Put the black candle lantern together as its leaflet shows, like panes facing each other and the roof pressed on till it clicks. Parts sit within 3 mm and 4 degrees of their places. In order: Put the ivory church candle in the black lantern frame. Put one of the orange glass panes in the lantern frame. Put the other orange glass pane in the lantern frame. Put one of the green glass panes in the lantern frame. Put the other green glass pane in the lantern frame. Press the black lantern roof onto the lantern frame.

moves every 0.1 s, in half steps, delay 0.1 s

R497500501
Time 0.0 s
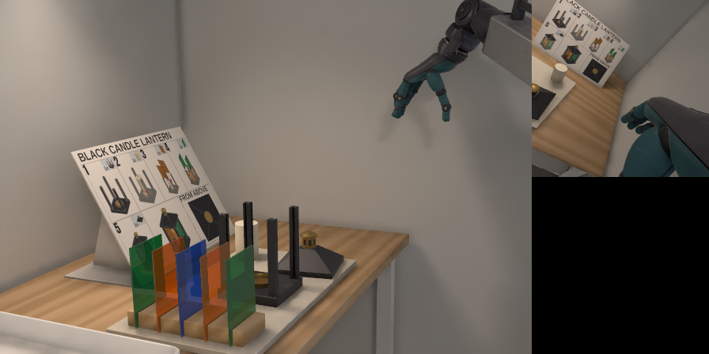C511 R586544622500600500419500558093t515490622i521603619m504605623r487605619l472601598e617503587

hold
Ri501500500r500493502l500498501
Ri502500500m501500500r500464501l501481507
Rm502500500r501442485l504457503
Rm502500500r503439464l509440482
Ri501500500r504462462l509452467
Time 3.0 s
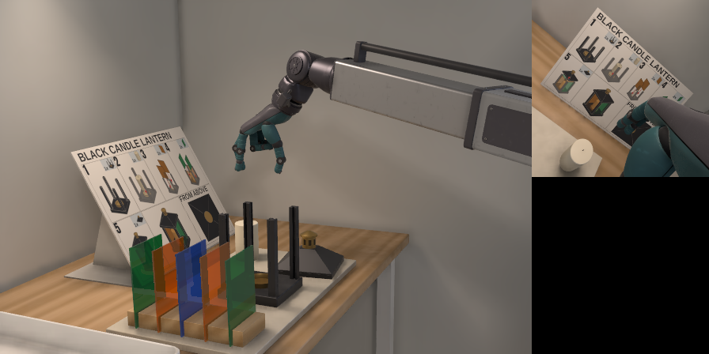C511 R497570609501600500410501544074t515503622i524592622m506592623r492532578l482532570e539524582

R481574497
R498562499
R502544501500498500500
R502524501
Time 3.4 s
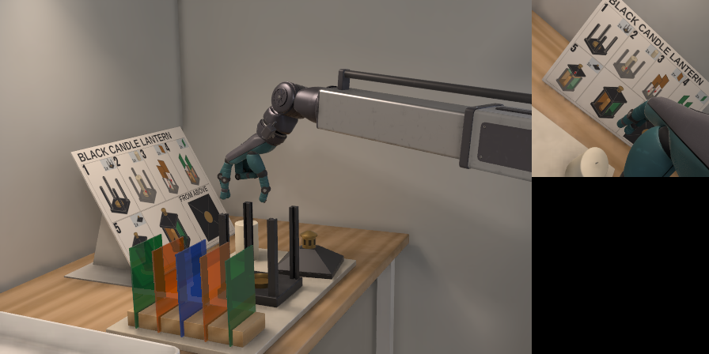C511 R490584608500600500410500544074t515503622i524592622m506592623r492532578l482532570e534537581

R502510501500500500500
hold
hold
R500502500t500501500
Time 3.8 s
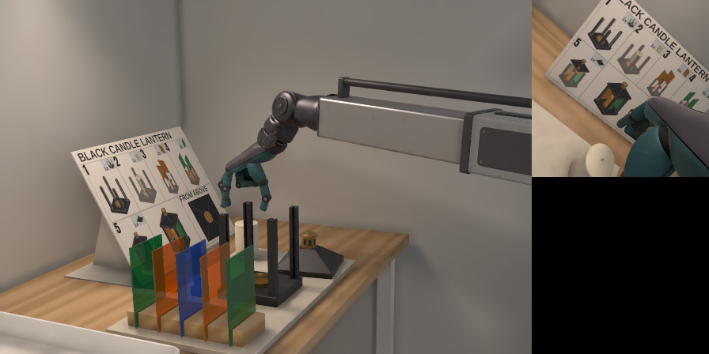C511 R491588608500600500410500543074t515503622i524592622m506592623r492532578l482532570e535539581

R502518501t500505500i500496501m500496500
R503536499t500506500i500495501m500495500
R503552499t500504500i500495501m500495500
R500560500t500502500i500497500m500495500
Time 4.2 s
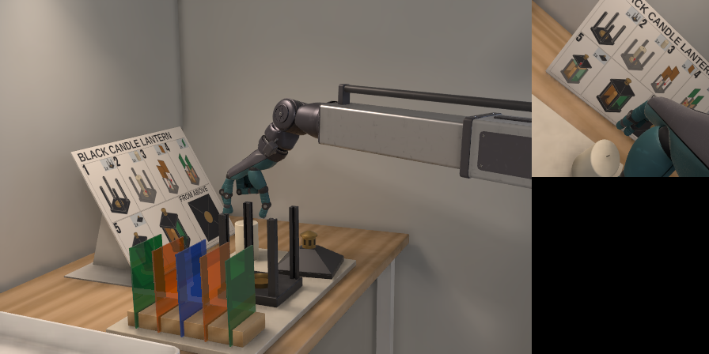C511 R491593608500600500410500543066t515507622i524588623m506589623r492532578l482532570e535543581

R500554500t500501500i500498500m500495500
R500534500t500502500i500497500m500495500
R502516501t500503500i500496500m500495500
Rt500503500i500496500m500495500
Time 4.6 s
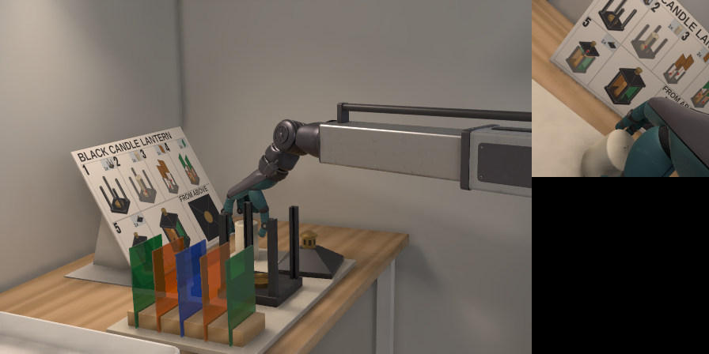C511 R491603608500600500410500543059t515510622i524585623m506583623r492532578l482532570e535552581

Rt500503500i500497500m500495500
R500500500t500503500i500497500m500495500
Rt500504500i500497500m500495500
Rt500504500i500497500m500495500
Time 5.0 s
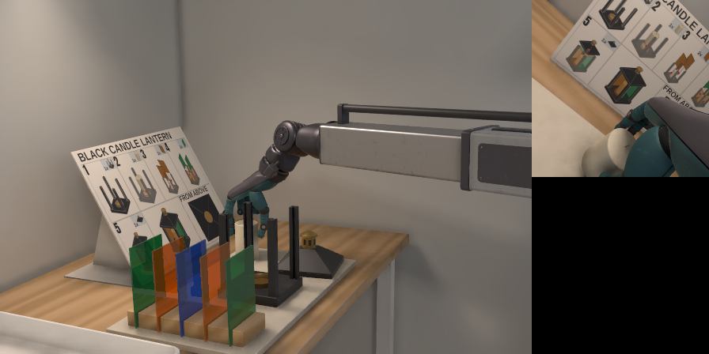C511 R491603608500600500410500543050t515513622i524580623m506576623r492532578l482532570e535553581

Rt500504500i500497500m500497500
Rt500499500i500496500m500500499
Ri500495500
Ri500494500
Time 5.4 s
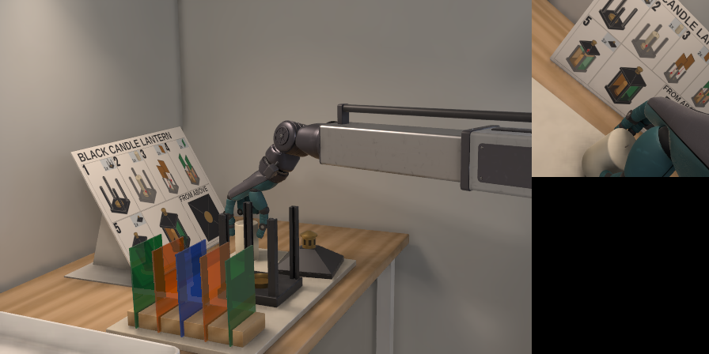C511 R491603608500600500410500543047t515514623i524576623m506576623r492532578l482532570e535553581

Rt500503499i500498500
Rt501512498i499495499m500495499r500499498l501500499
Rt501521495i499490498m500491498r500499496l501499496
Rt502526494i499485498m500487497l502499496
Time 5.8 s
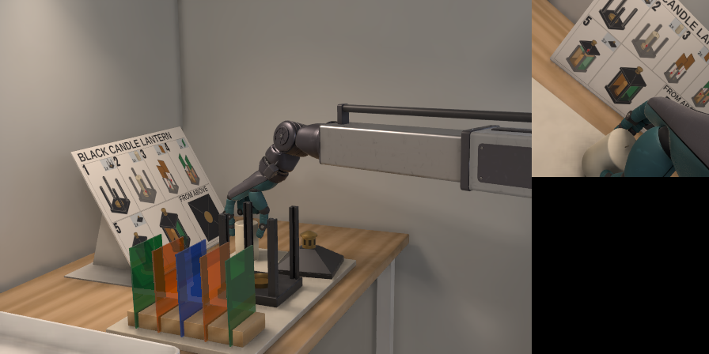C511 R491603608500600500410500543044t515516622i524575623m506575622r492531577l482532570e535553581

Rr500499496l502499496
R500496500i498485498r500499496l502500496
R500480500r500499496l501499496
R499458502t502522495i498488498m499491497r500499496l501499496
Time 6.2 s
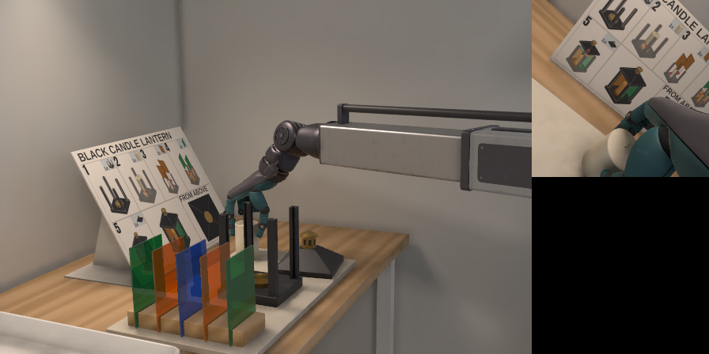C511 R491602608500600500410500543042t515516622i524574623m506574623r492530573l483531564e535552581

R499428502t501518496i499490498m499493498r500499496l501499496
R500404500t502519496m500492498r500499496
R500394500t502522495i499488498m500491497r500499496
R500394500t502524494i498487498m500489497r500499496l500501499
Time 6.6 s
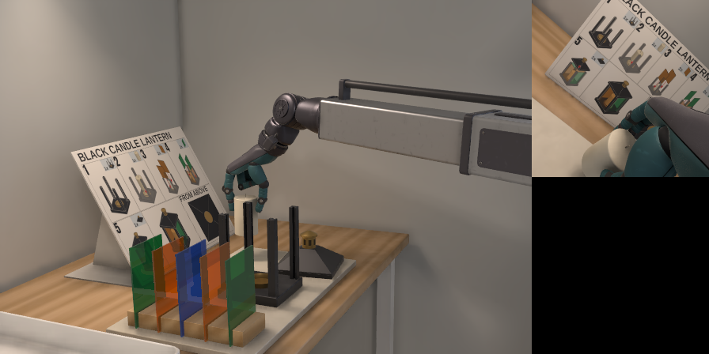C511 R491586608500600500410500543043t515516622i524574623m506574623r492529568l484530559e535540581

R499396502t502526494i498486498r500500496l500501499
R502396496l500501499
R504410471l500501499
R508432441500498500500
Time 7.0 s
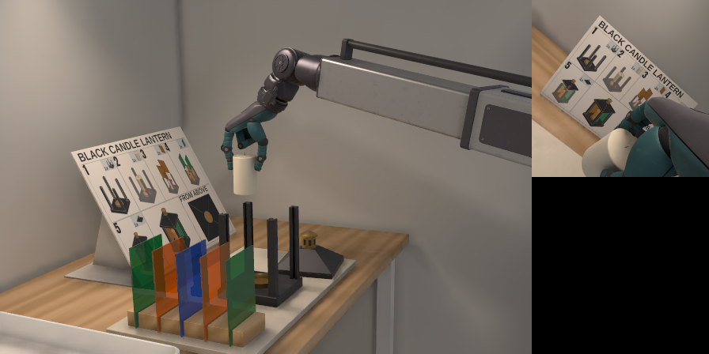C511 R491564607500600500410500543042t515516622i524574623m506574623r492528565l483531557e535521581

R512460413r499500498
R515484397500498500500
R515498390498496499500
R514500392
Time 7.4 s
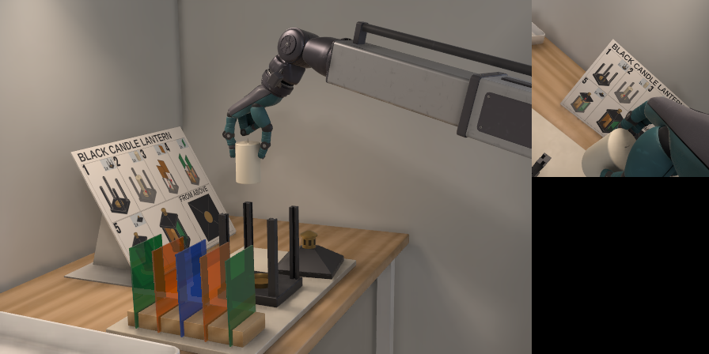C511 R494557587500600500409500542042t515516622i524574623m506574623r492529564l483531556e538513566

R515500395500498500500
R515504395500498500500
R514526404498496499500
R511552420
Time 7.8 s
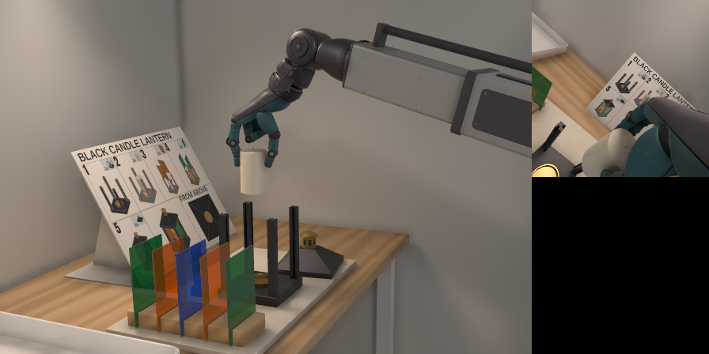C511 R497558565500600501408499540042t515516622i524574623m506574623r492529564l483531556e543514545

R506570454
R502572483
R500560500
R499540502
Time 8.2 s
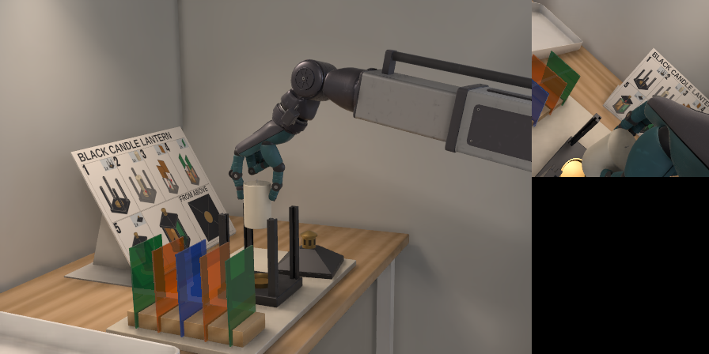C511 R498572556500600500408500539042t515516622i524574623m506574623r492529564l483531556e545525534

R499518502
hold
R502500501
hold
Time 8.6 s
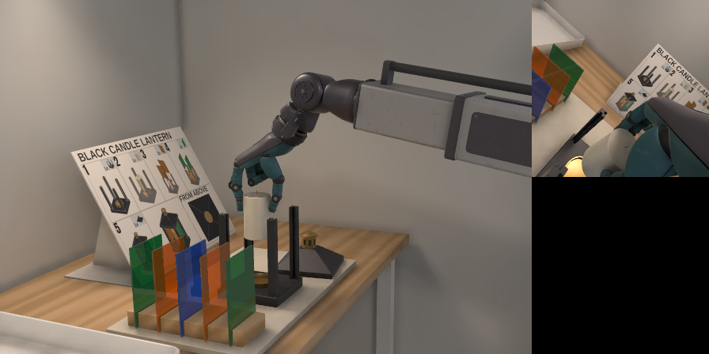C511 R498576556500600500408500539042t515516622i524574623m506574623r492529564l483531556e545530535

hold
hold
R499498502
R500498504
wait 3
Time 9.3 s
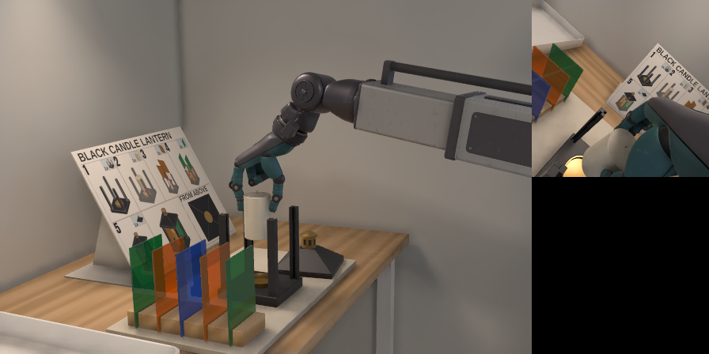C511 R498576556500600500408500539042t515516622i524574623m506574623r492529564l483531556e545530535

R502514501
R503530499
R504548500
R504558500
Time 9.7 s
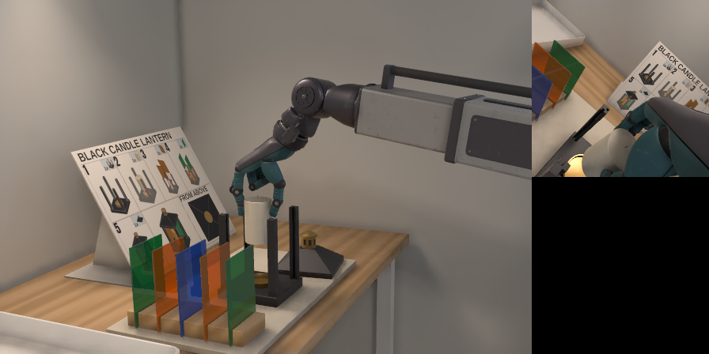C511 R498579556500600500408500539042t515516622i524574623m506574623r492529564l483531556e546533535

R504560500
R502556501
R502548501
R499538502
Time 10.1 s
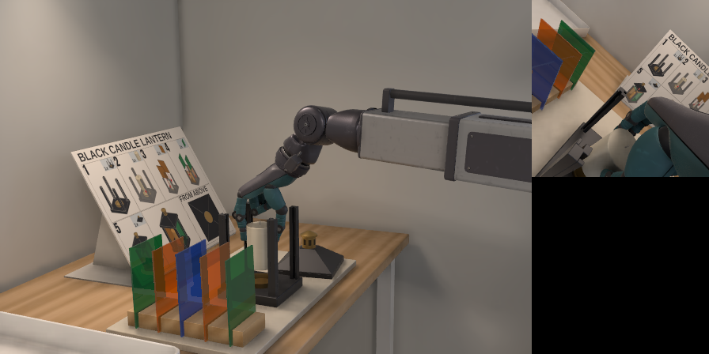C511 R499592556500600500408500539042t515516622i524574623m506574623r492529564l483531556e546543534

R499526502
R499516502
R502506501
R502502501m500488496
